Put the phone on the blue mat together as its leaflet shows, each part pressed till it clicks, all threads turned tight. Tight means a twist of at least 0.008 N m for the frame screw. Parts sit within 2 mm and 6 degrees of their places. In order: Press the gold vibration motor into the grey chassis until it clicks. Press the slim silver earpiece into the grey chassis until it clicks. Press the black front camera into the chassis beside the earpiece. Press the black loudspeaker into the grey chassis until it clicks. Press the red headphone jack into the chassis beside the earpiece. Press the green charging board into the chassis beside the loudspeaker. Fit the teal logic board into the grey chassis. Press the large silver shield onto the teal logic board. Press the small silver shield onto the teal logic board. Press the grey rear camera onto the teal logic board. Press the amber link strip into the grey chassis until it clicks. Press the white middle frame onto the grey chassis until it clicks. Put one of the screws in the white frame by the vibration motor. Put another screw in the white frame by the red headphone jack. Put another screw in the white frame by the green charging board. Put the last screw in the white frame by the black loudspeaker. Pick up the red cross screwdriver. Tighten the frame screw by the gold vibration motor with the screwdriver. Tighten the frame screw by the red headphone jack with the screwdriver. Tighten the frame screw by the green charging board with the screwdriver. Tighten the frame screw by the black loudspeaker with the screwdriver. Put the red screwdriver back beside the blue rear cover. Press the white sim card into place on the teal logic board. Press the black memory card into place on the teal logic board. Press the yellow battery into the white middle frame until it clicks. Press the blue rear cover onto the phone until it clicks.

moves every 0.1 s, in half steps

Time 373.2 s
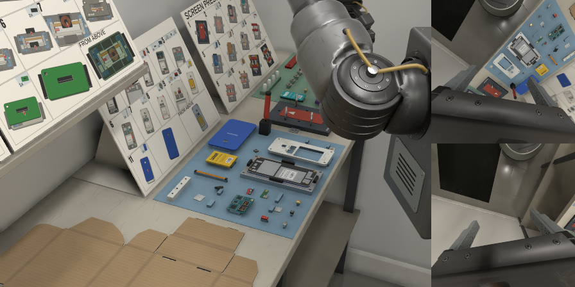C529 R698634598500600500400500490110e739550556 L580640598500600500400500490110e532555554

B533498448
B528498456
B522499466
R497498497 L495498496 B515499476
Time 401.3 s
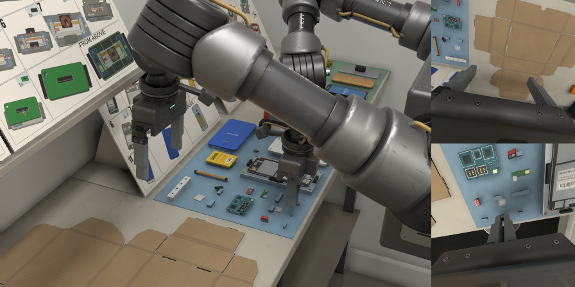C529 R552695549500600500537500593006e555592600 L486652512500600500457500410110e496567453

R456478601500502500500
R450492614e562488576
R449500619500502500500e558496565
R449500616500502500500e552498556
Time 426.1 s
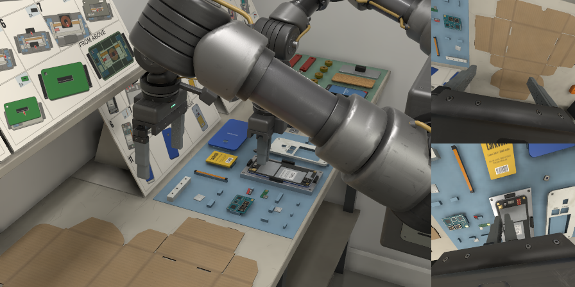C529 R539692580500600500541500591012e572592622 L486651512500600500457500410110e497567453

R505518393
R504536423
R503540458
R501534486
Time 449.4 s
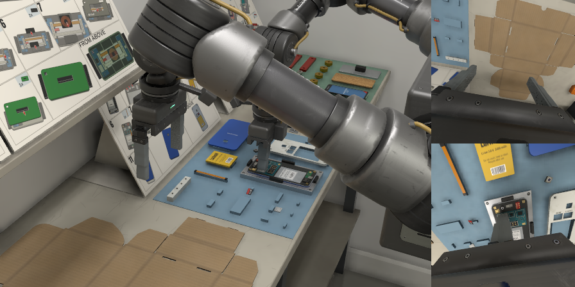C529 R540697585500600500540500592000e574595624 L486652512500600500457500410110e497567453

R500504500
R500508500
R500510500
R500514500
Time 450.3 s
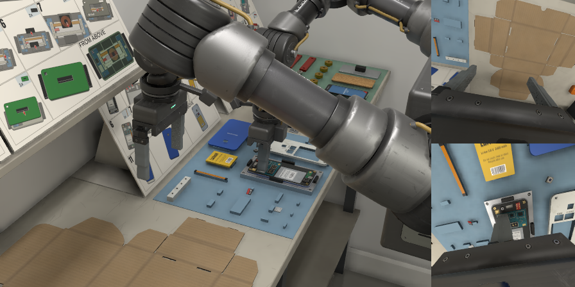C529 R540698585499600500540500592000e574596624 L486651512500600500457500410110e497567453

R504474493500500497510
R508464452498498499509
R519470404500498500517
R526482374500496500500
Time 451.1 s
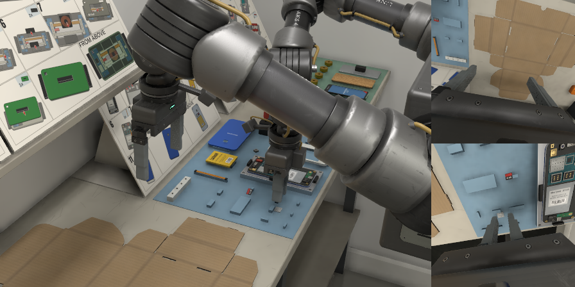C529 R547696551500600501537500593022e557595604 L486652512500600500457500410110e497567453

R506534484
R501520498
hold
R500502500
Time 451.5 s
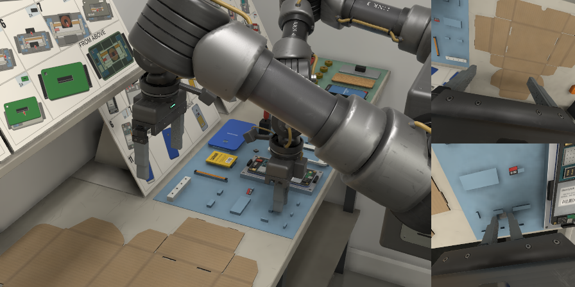C529 R547700551500600500537500593022e555599602 L486651512500600500457500410110e497567453

hold
hold
hold
R502506501
R500510500500502500500
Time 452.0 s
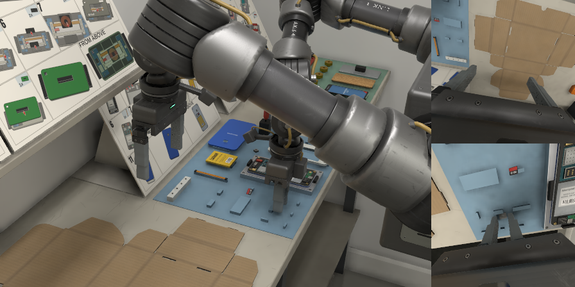C529 R547700551500600500537500593022e555599602 L486651512500600500457500410110e497567453

R500510500
R499508502
hold
R500502500
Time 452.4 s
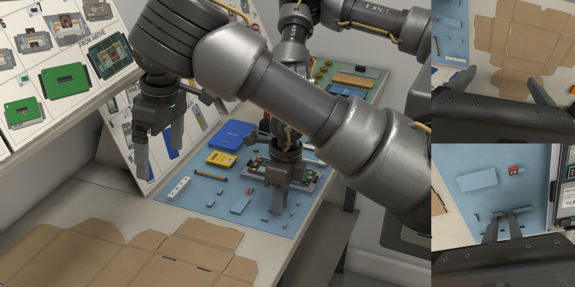C529 R547702551500600500538500593022e555601602 L486652512500600500457500410110e497567453

hold
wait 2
R500500500500500500478
hold
hold
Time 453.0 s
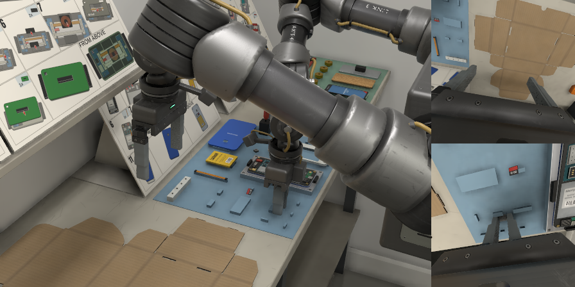C529 R547702551500600500538500593015e555601602 L486652512500600500457500410110e497567453

hold
hold
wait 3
R500482500
R501462506
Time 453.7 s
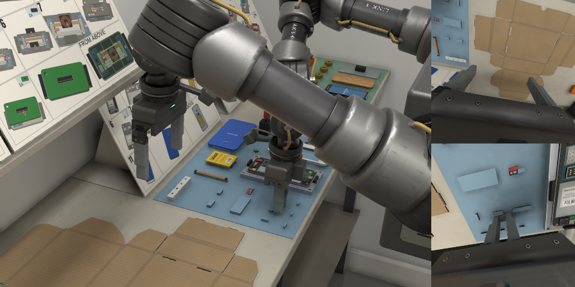C529 R547700551500600500538500593015e555600602 L486652512500600500457500410110e497567453

R499450530
R496450561
R492466595498502499500
R490488619e575482582
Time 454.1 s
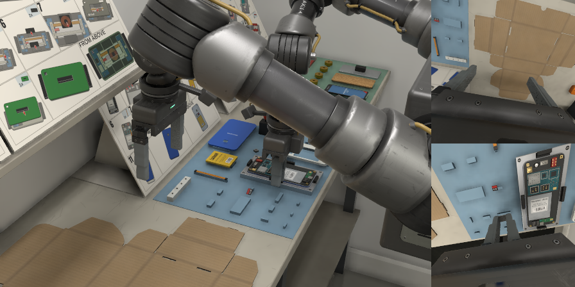C529 R546692565500600500539500592015e563593612 L486651512500600500457500410110e497567453

R490500629500502500500e577494579
R490502626502502501500e575500569
R491508609e562506554
R491516586502502501500
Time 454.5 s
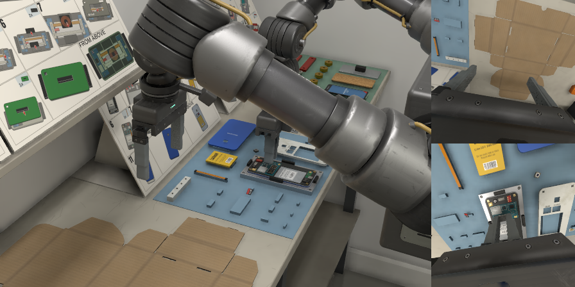C529 R544693590500600500540500592015e579592627 L486652512500600500457500410110e497568453

R495522550
R498526519
R500518503
hold
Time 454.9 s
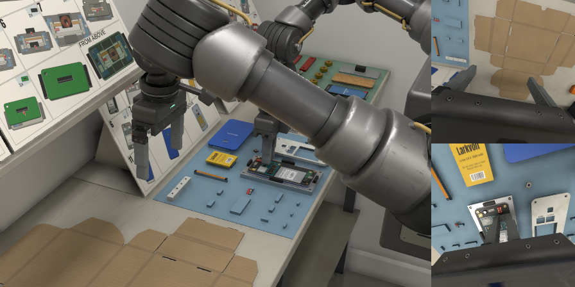C529 R543697594500600500540500592015e581596629 L486652512500600500457500410110e497567453

hold
hold
hold
hold
R500502500500502500500
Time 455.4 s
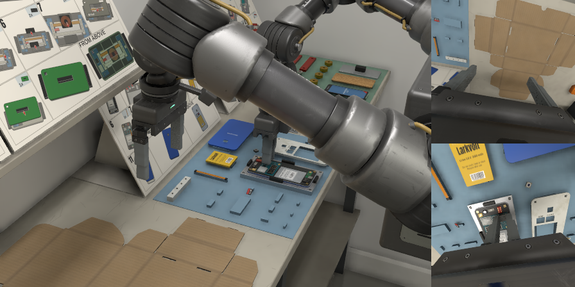C529 R543697594500600500540500592015e581596629 L486652512500600500457500410110e497567453

R501506498
R501506498
R501504498
hold
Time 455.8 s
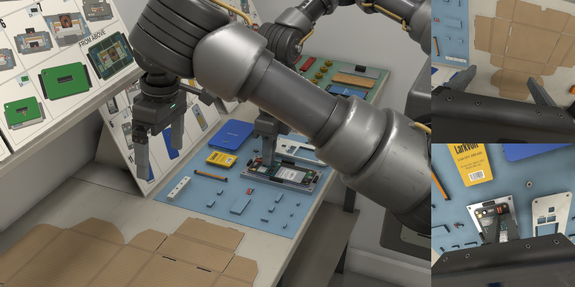C529 R543698594500600500541500591015e581596629 L486651512500600500457500410110e497567453

R500500500500500500510
R500500500500500500507
hold
hold
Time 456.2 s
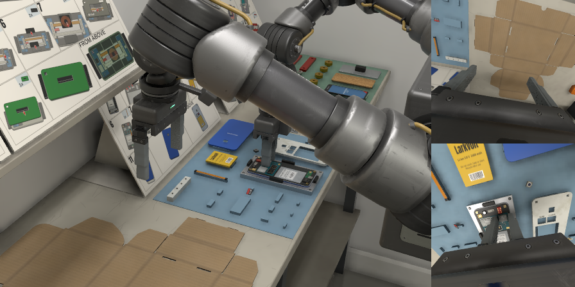C529 R543698594500600500541500591022e581596629 L486652512500600500457500410110e497567453

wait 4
R500496500
R500492500
hold
R497496500
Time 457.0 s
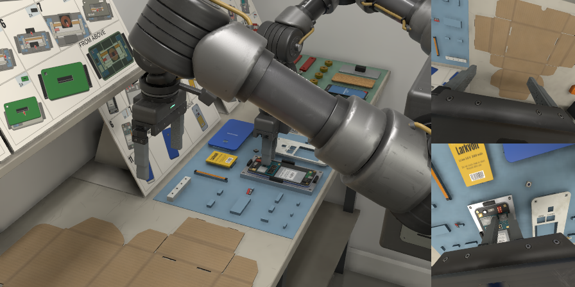C529 R543697594500600500541500591022e581596629 L486652512500600500457500410110e497567453

hold
R499500502500498500478
hold
R500500500
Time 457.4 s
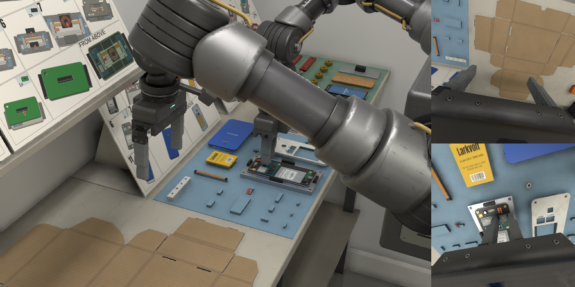C529 R543697594500600500540500592022e581596629 L486652512500600500457500410110e497567453

hold
hold
hold
hold
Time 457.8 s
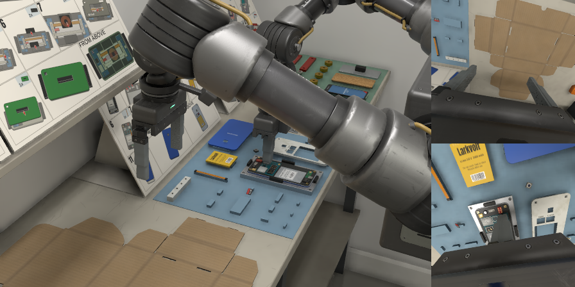C529 R543697594500600500540500592000e581596629 L486652512500600500457500410110e497567453

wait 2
R500502500
R500506500
R502510501
R502512501
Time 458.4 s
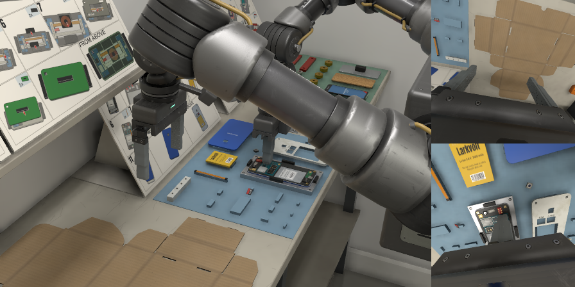C529 R543698594500600500540500592000e581596629 L486651512500600500457500410110e497567453

R502516501
R502516501
hold
hold
hold
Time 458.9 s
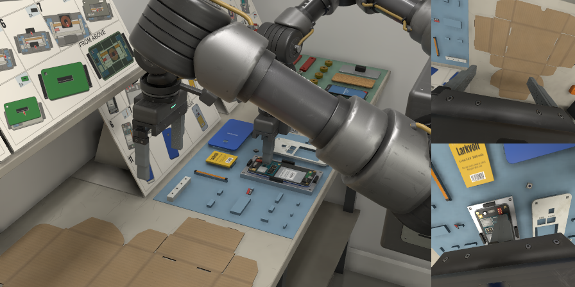C529 R543698594499600501540500592000e581597630 L487651512500600500457500410110e497567453

R502498501
R501482506498504499510
R493468528498520499508
R485464550500538500513
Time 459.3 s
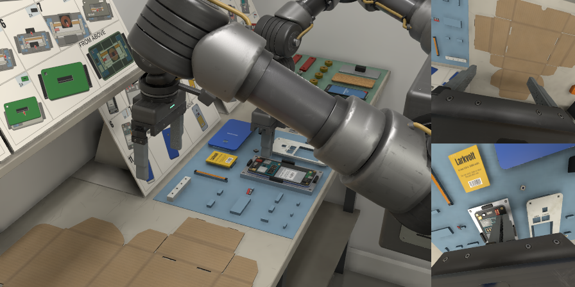C529 R542694598500600500548500588006e583595630 L486652512500600500457500410110e497568453

R478476570500554500500
R478496578500560500509e520502514
R481520567500550500500
R485538547500534500500
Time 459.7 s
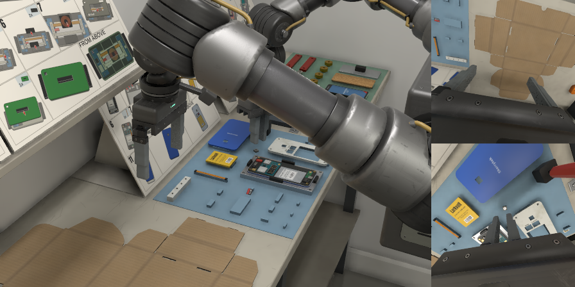C529 R538694612500600500577500564016e587595633 L486651512500600500457500410110e497567453

R494540523500518500500
R499530507
R500516500
R500506500
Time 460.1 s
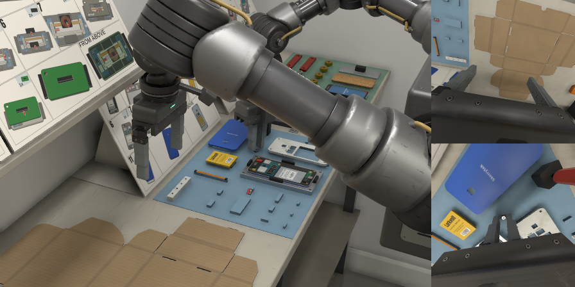C529 R537700614500600500580500560016e586600634 L486651512500600500457500410110e497567453

hold
hold
R501502498
R504506498
hold
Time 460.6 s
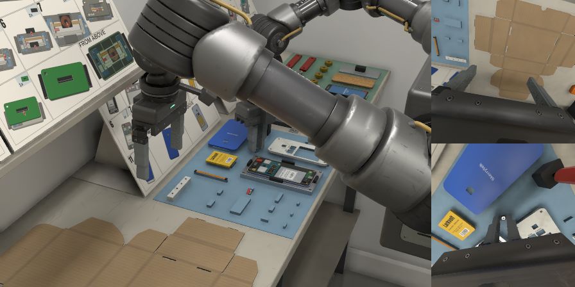C529 R538701613500600500580500560016e586600634 L486651512500600500457500410110e497567453

R502504501
R500504500
R500506500
hold
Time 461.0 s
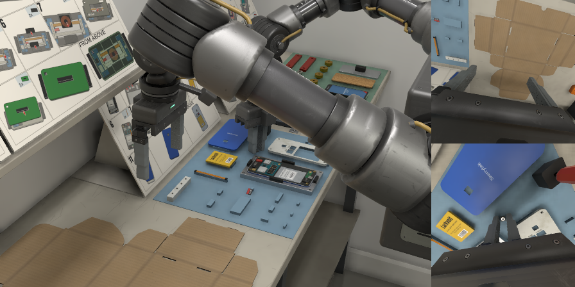C529 R538702614500600500580500560016e586601634 L486652512500600500457500410110e497567453

R500502500
hold
R500500500500500500484
R500500500
hold
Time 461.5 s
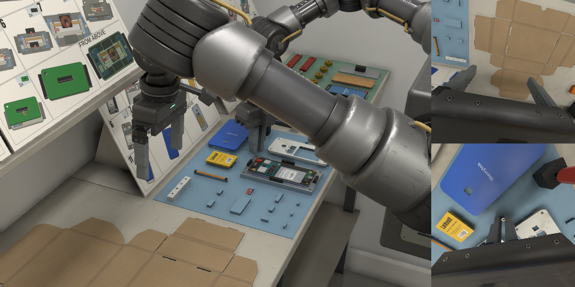C529 R538702614500600500580500560009e586601634 L486652512500600500457500410110e497567453

hold
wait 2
R500482500
R501464496500498500500
R503450474500484500500
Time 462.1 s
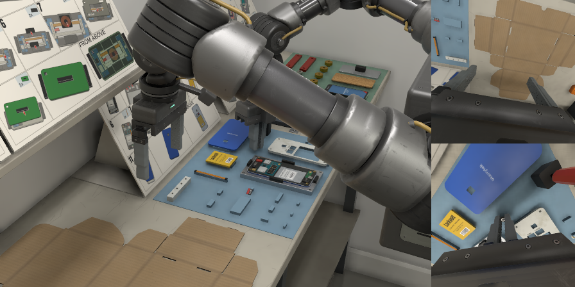C529 R537698614500600500580500560009e587599634 L486652512500600500457500410110e497567453

R506452448501468498500
R508466424501454498500e475464477
R511488411500446500500
R511506414500448500500
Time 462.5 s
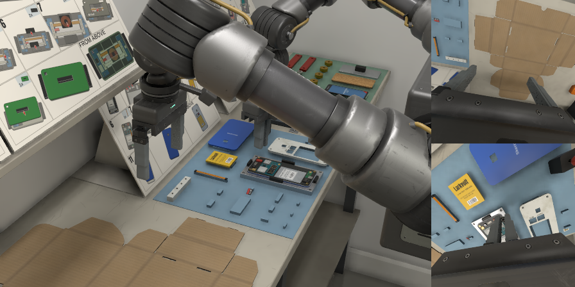C529 R539692600500600501558500581009e583593630 L486652512500600500457500410110e497567453

R510514431498458499500
R506522458498474499500
R503524484
R500518497
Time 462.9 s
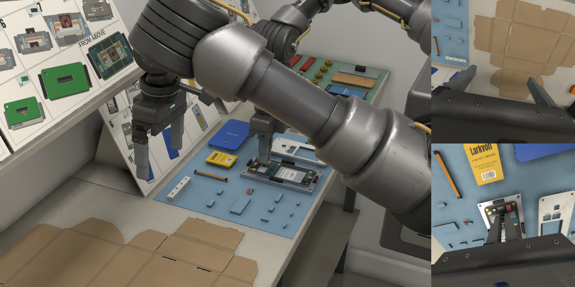C529 R541696590501600500541500591009e578595627 L486651512500600500457500410110e497567453

hold
hold
hold
R503502500
R503504500500498500500
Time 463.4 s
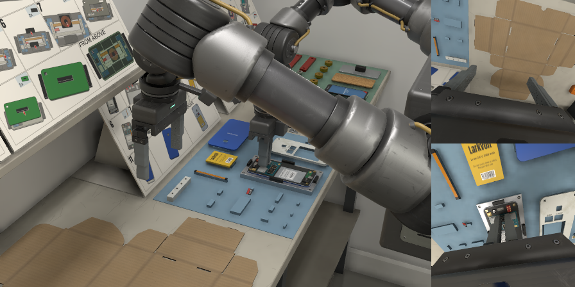C529 R541697590500600500541500591009e578596627 L486652512500600500457500410110e497567453

R502506501
hold
R500502500
R500500500500500500510
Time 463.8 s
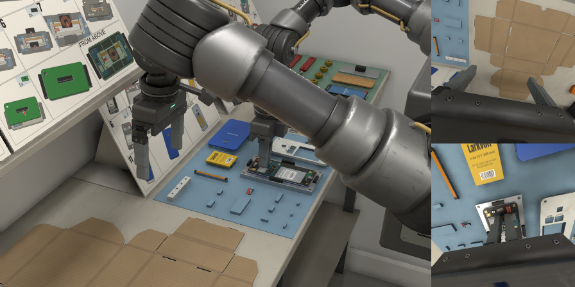C529 R541698590500600500540500592009e578596627 L486652512500600500457500410110e497567453

R500500500500500500507
hold
hold
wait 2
R501494498
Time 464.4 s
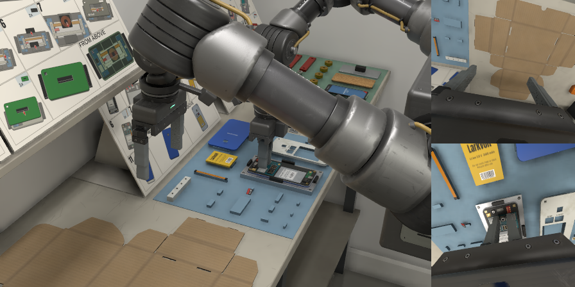C529 R541698590500600500540500592016e578596627 L486652512500600500457500410110e497567453

R501490498
hold
hold
R500498500500500500484
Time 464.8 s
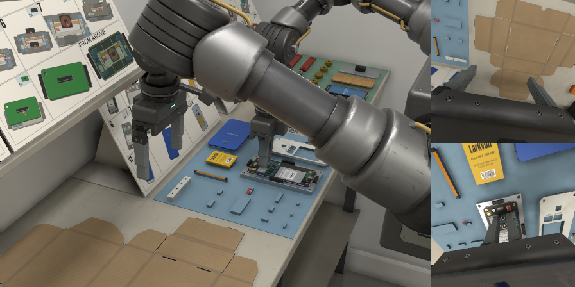C529 R541696590500600500540500592016e578596627 L486651512500600500457500410110e497567453

hold
R500500500
hold
hold
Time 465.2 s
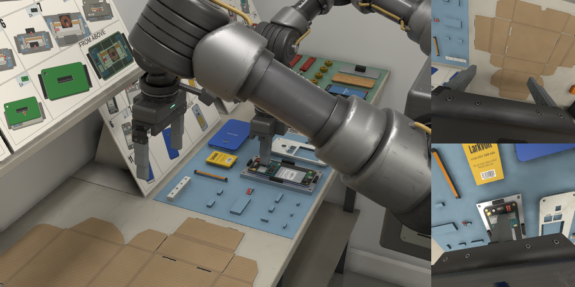C529 R541696590500600500540500592000e578596627 L486652512500600500457500410110e497567453

R500502500
R500504500
R500508500
R500510500
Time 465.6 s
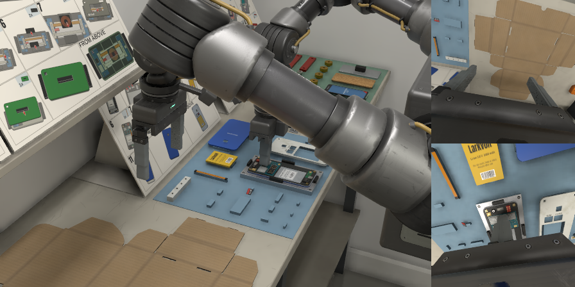C529 R541697590500600500540500592000e578596627 L486651512500600500457500410110e497567453

R502514501
R502516501
hold
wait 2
R502498501
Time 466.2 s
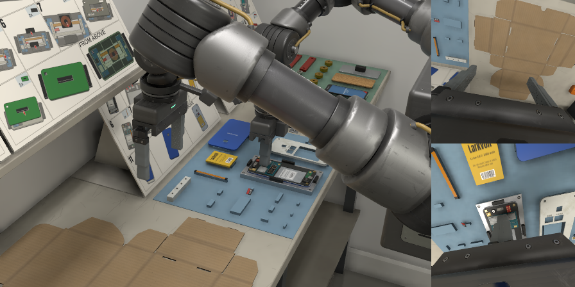C529 R541697590500600500540500592000e578596627 L487651512500600500457500410110e497567453

R496480499500500500510
R460470488500500500507
R421470474500500500510e450480454
R391482465e428488430
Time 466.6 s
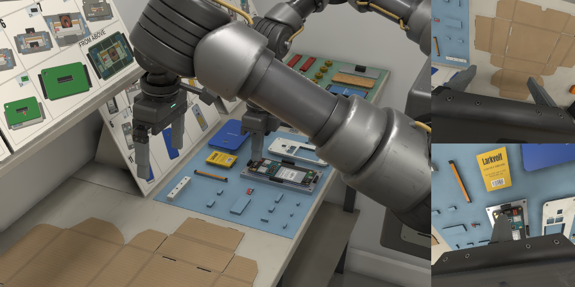C529 R533693588500600500540500592000e573594623 L487651512500600500457500410110e497567453

R383494463500500500512
R399514469
R424528476
R459534487
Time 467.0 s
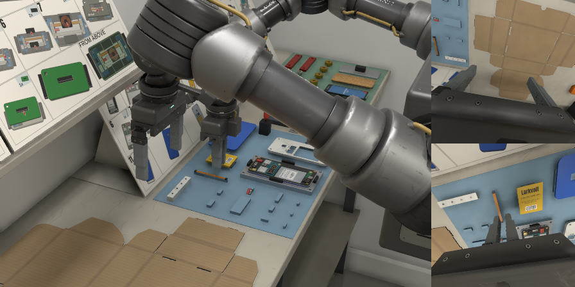C529 R513695581501600500540500592012e560596608 L486652512500600500457500410110e497567453

R485530496
hold
R502506501
hold
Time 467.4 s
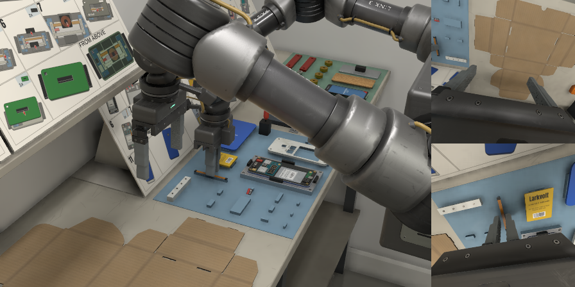C529 R511698581500600500540500592012e558599607 L486651512500600500457500410110e497567453

hold
R503504500
R503506500
R503506500
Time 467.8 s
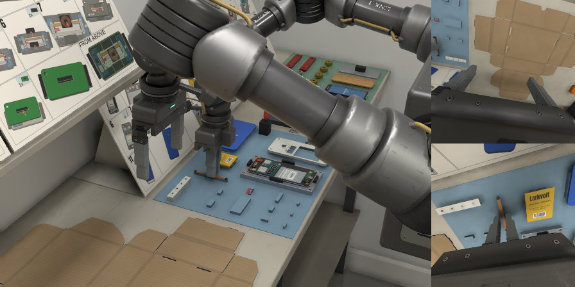C529 R511699581500600500540500592012e558600607 L486652512500600500457500410110e497567453

R502504501
R502506501
R500506500
R500504500
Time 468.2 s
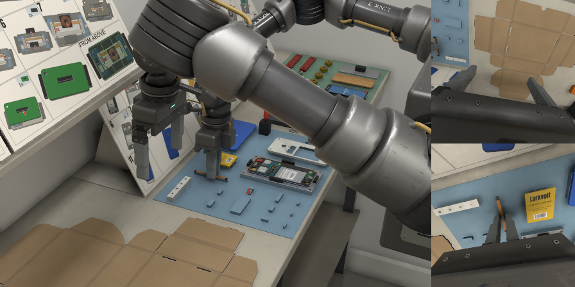C529 R511701581500600500540500592012e558601607 L486652512500600500457500410110e497567453

hold
R500500500
R500500500500500500488
hold
hold
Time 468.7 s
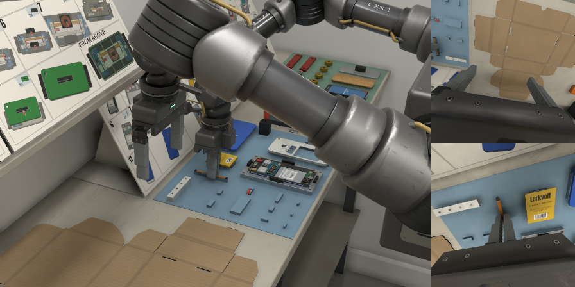C529 R511701581500600500540500592005e558601607 L486652512500600500457500410110e497567453

hold
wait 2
R500480500
R507460501
R542454506
